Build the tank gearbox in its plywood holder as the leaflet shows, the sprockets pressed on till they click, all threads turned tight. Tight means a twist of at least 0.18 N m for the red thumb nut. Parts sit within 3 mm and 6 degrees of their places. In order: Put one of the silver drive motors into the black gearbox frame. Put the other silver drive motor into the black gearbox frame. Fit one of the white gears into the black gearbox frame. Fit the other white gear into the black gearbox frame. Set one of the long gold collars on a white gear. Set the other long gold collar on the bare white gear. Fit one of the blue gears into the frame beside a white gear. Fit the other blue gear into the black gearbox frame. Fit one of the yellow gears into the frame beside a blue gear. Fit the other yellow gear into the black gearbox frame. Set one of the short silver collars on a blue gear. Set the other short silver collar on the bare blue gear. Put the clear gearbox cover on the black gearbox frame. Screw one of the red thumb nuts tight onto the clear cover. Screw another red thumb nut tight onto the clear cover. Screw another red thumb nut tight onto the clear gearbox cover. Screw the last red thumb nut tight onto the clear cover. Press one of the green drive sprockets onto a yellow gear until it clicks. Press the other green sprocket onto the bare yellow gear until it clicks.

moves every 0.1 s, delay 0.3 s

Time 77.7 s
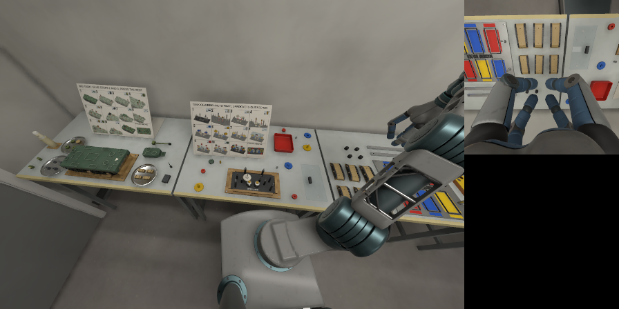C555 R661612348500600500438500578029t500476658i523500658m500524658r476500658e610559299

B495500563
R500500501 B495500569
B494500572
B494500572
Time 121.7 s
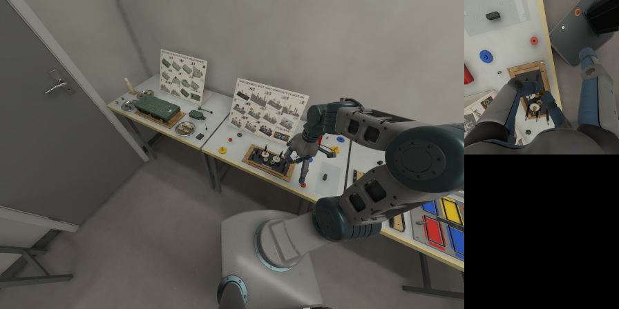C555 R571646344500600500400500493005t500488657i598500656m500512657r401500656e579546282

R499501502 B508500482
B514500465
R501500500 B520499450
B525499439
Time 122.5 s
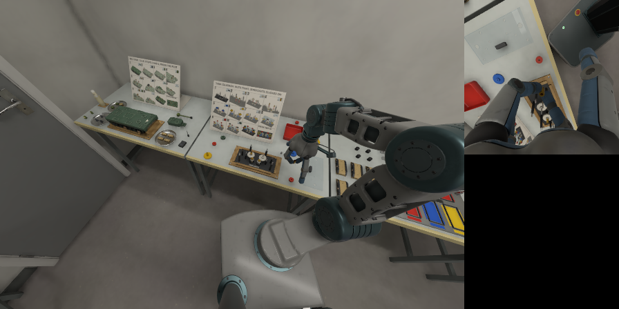C555 R571646344500600500400500493005t500488657i598500656m500512657r401500656e579546282

B530497430
B527498439
B522498450
B517499462
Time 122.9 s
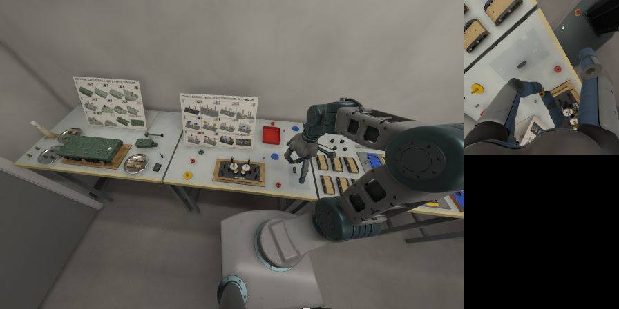C555 R571646344500600500400500493005t500488657i598500656m500512657r401500656e579546282

B511499477
R499499500 B505499491
R498499500
hold
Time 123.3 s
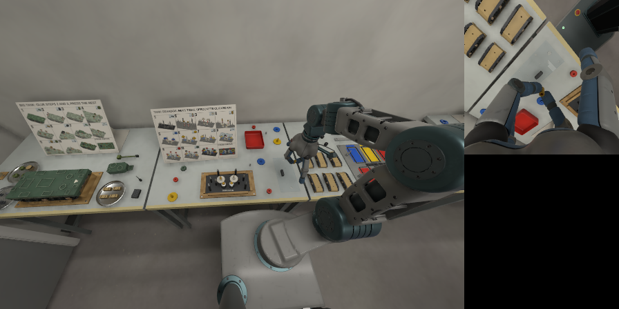C555 R571646344500600500400500493005t500488657i598500656m500512657r401500656e579546281

hold
hold
hold
R493501499500499500500 B500500500
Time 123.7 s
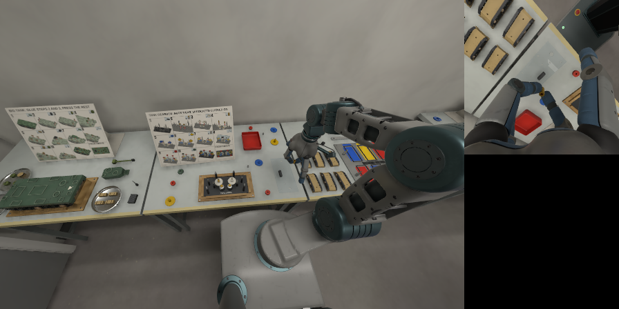C555 R571646344500600500400500493005t500488657i598500656m500512657r401500656e579546281

R484503498500497500500
R472505496500495500500
R462507494500494500500
R454508494500492500500
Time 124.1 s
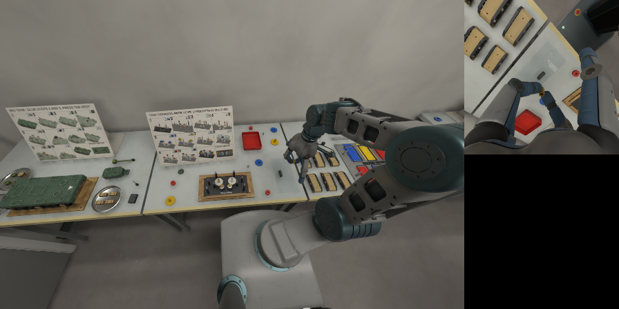C555 R569646344500600500400500492005t500488657i598500656m500512657r401500656e578546282

R449509493500491500500
R447510492500490500500
R446510492500490501500
R446510493500491501500
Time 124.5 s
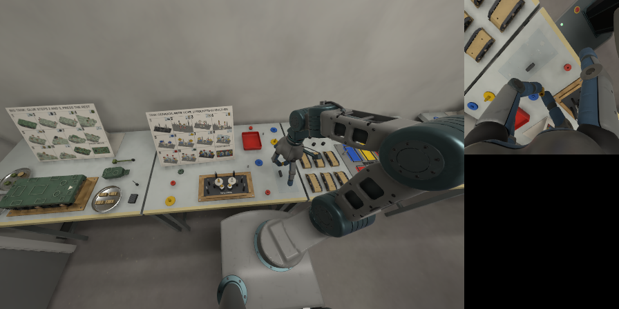C555 R552649342500600500402500482005t500488657i598500656m500512657r401500656e575546286

R447510493500491501500
R447510493499491500500
R447509493500491501500
R451509493500491501500
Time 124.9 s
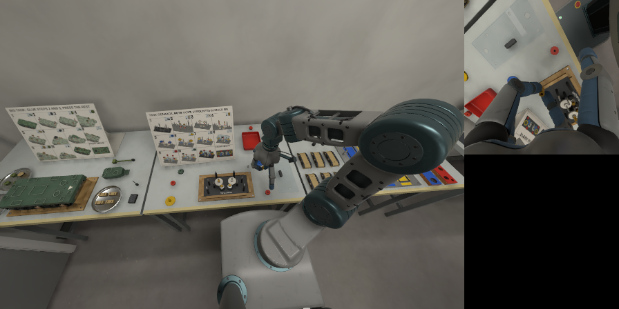C555 R530653338501600500405501469005t500488657i598500656m500512657r401500656e567546295

R457509493500492501500
R467509495500495500500
R478508497
R488508499500499501500
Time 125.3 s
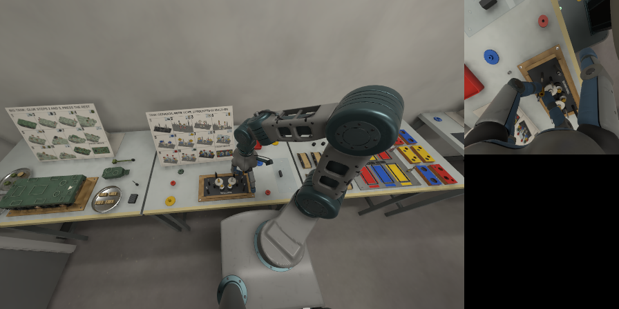C555 R509657335500600500410500457005t500488657i598500656m500512657r401500656e554548304

R495507499
R498506500
R500504500
hold
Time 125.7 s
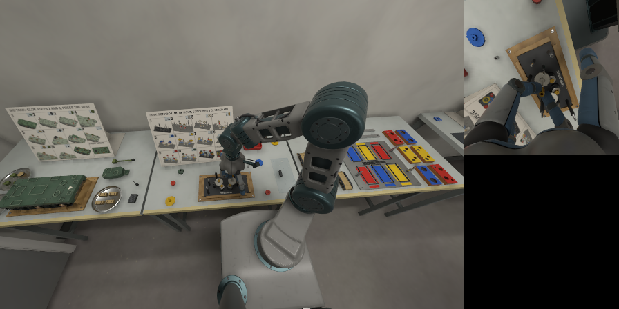C555 R501661334500600500411500454005t500488657i598500656m500512657r401500656e548549306

R501501500
hold
R500500500
hold
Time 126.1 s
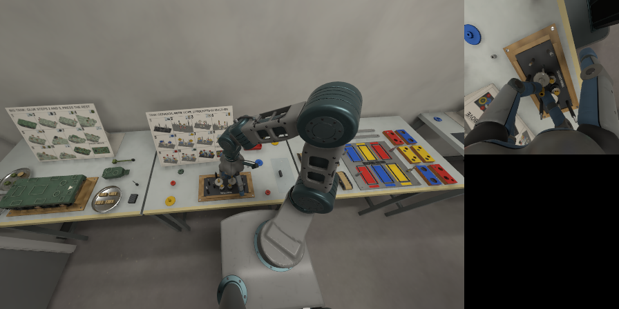C555 R500662334500600500411500454005t500488657i598500656m500512657r401500656e547549307

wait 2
R501501500e501503498
R501503500
R501504500
R499504501
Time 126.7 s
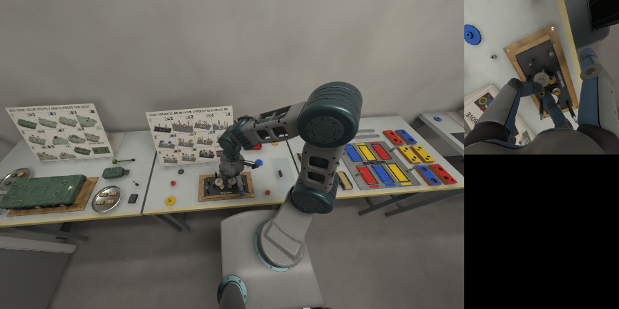C555 R500663334500600500411500454005t500488657i598500656m500512657r401500656e547550307

R500504500
R501504499m500492496
R500503500
hold
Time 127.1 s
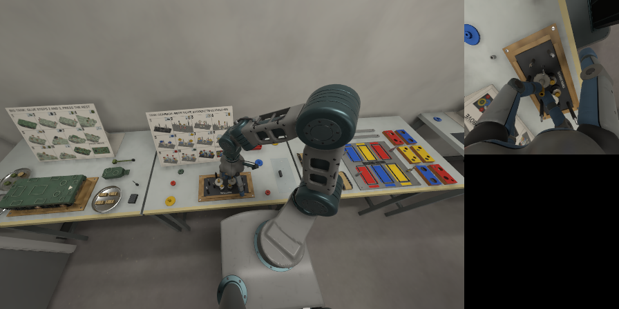C555 R500664334500600500411500454005t500488657i598500656m500512657r401500656e547550307

hold
hold
R500505500
R500510500
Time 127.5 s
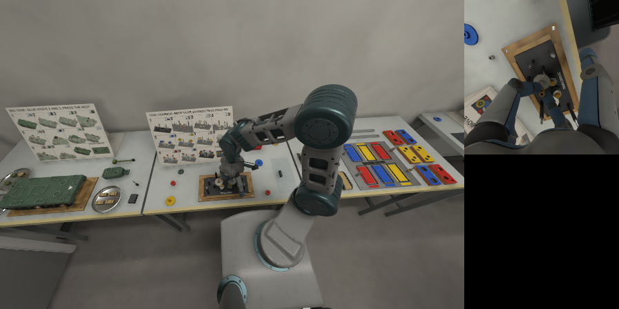C555 R500665334500600500411500454005t500488657i598500656m500512657r401500656e546551307

R500511500
R500509500
R500506500
R500505500t500505498m500494497
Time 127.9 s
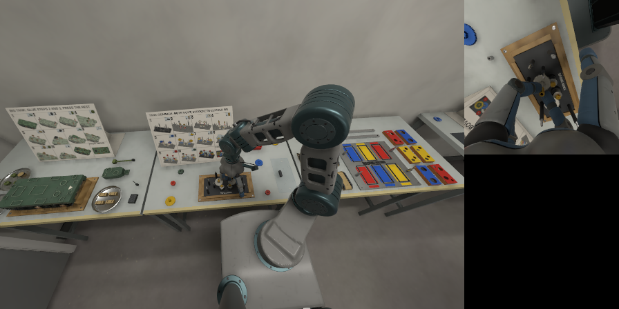C555 R500668334500600500411500454005t500488657i598500656m500512657r401500656e544552308

Rt500502499m500498499
Rt500499500m500501500
Rt500496500m500503500
hold
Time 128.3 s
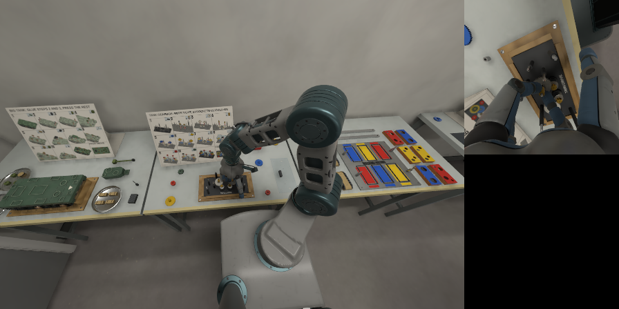C555 R500671334500600500411500454006t500488657i598500656m500513657r401500656e542552309

hold
Ri510500495r491500495
Rt500499500i515500491m500501500r485500491
Ri518500488r482500488
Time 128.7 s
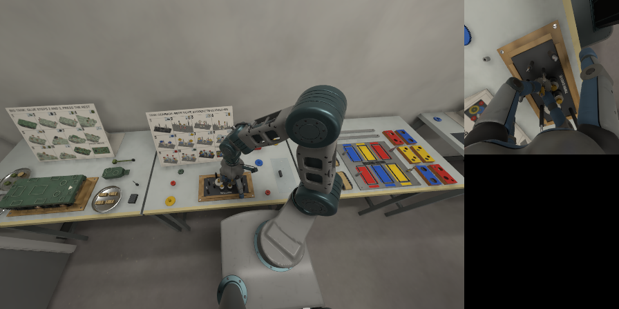C555 R500671334500600500411500454012t500484657i598500656m500515657r401500656e543552309

Rm500501500r484500488
Rr488500491
Ri506500495
R500496500i505500495r496500496
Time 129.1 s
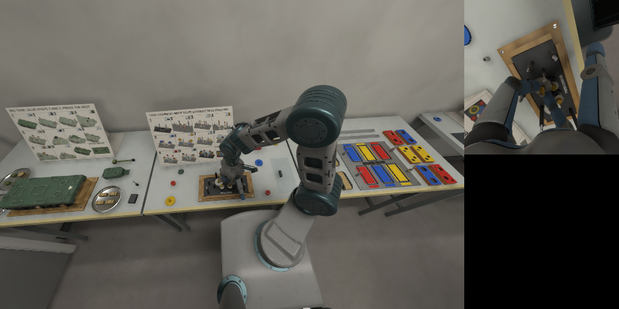C555 R500671334500600500411500454014t500483657i613500647m500516657r386500647e543552309

R500488500i505500495
R502478501i504500496
R505468504
R515470511500508500500t500491500m500509500
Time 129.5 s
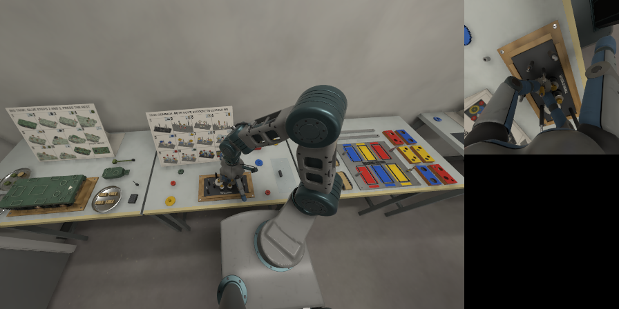C555 R500669334500600500411500454014t500483657i620500641m500517657r377500639e544552308

R527483519500522500500
R535498525500533500500
R537506526499537500500
R537510526499538499500
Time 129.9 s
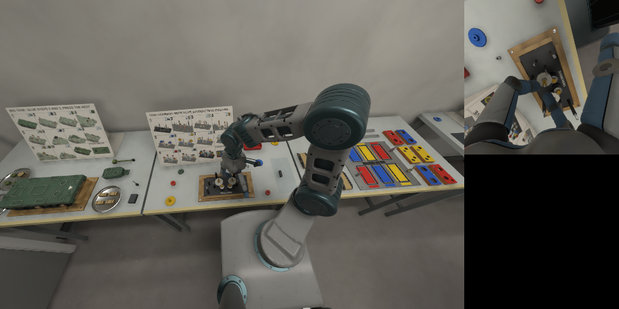C555 R504658337499600500408500461022t500479657i623500638m500520657r376500639e553549305

R537512527500538499500
R537512527501538500500
R537511526501539500500
R537511527500539500500
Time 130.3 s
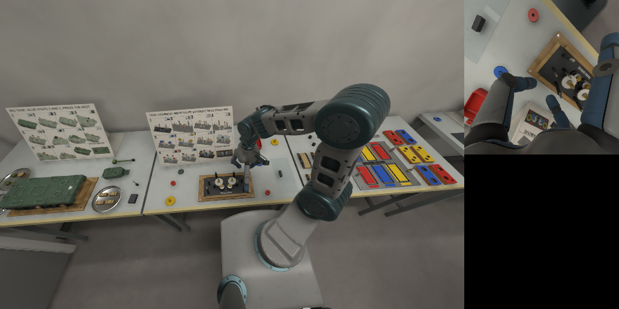C555 R520661348500600499401500514032t500474657i623500638m500525657r376500639e557550308

R535513528500538500500e509510516
R525513527500534500500
R510513522501527500500
R498513516501518499500
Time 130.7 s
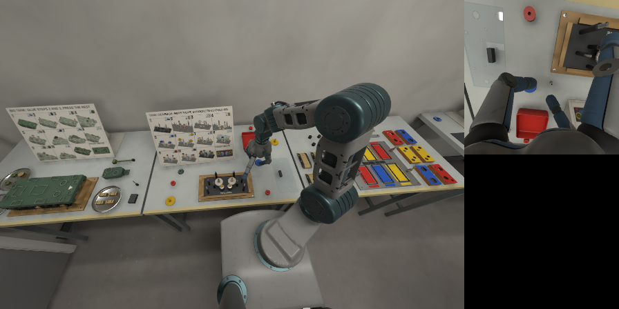C555 R533665358500600500420500560032t500474657i623500638m500526657r376500639e560551312

R496513508
R498509502
R499504500
hold
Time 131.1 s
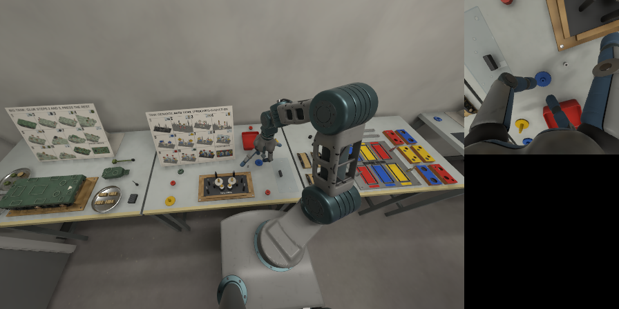C555 R539671368500600500451500587032t500474657i623500638m500526657r376500639e559556321

R500500500500500500500
hold
R500501500
R500508499
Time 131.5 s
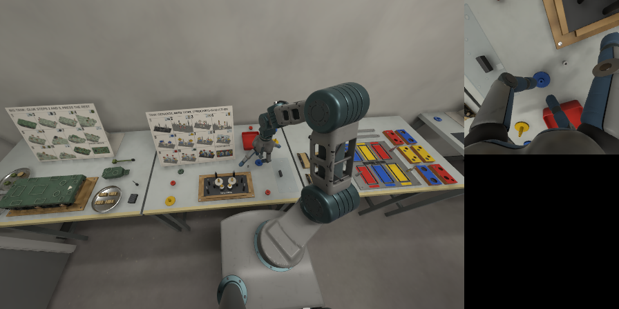C555 R539673368500600500451500587032t500474657i623500638m500526657r376500639e558556321

R500515499
R500519499
R500519499
R500515500
R500511500t500505500m500496500
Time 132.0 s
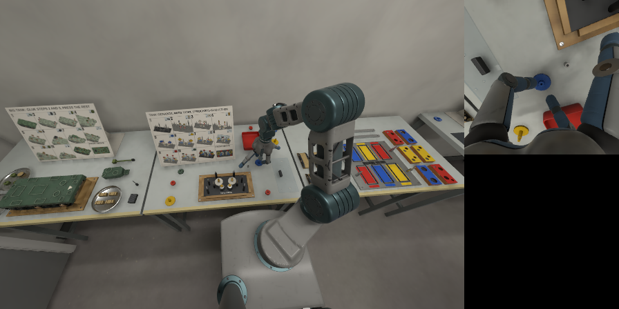C555 R538678368500600500451500587032t500474657i623500638m500526657r376500639e557558324

hold
Rm500496500
R501500500t500505500m500495500
Rt500505500
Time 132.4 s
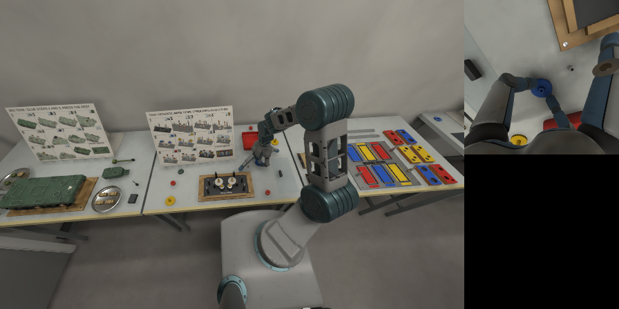C555 R538683368500600500451500587027t500478657i623500638m500523657r376500639e556560327

Rt500501500m500499500
R500501500t500503498i499500501m500495497
Rt500505496i496500503m500490495r503500503
R500500500t500508496i493500506m500487494r507500506
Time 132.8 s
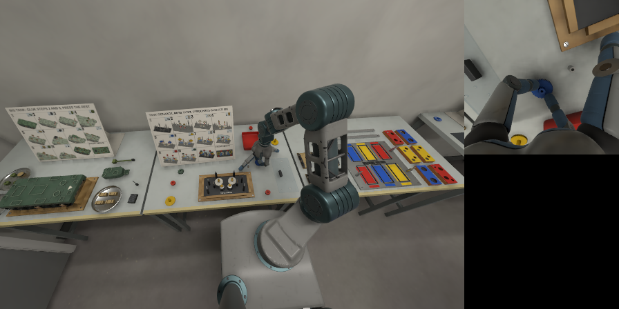C555 R539683368500600500451500587022t500480658i623500638m500522658r376500639e556560327

R500493500r507500506
R500484500i493500505r507500506
R500472500i493500505r507500505
R498464498500499500500i493500505r507500505
R492459492500495500500i493500505r507500505
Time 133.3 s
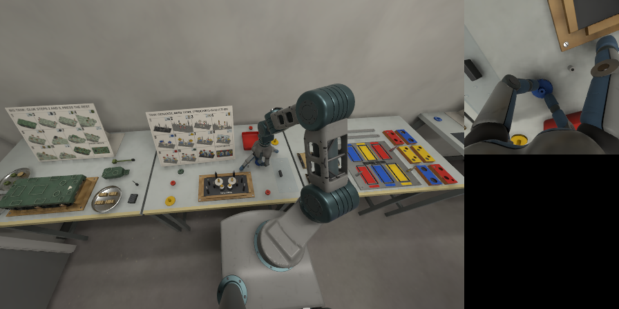C555 R539681368500600500451500587022t500480657i617500643m500522658r382500644e557559325

R485460483499488500500i493500505r507500505
R478471474499477500500i493500504r506500504
R472484468500467500500i493500504r502500501
R468493465500461500500i492500504r499500499
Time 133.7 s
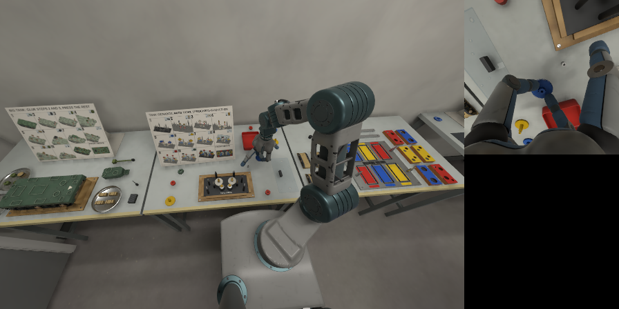C555 R536666365500600501447499585022t500480657i609500649m500522658r390500649e560552314

R468496464499460500500i493500504r500500499
R469498464499461500500r503500501
R469498465500462500500r505500503
R470498466500463500500r507500504
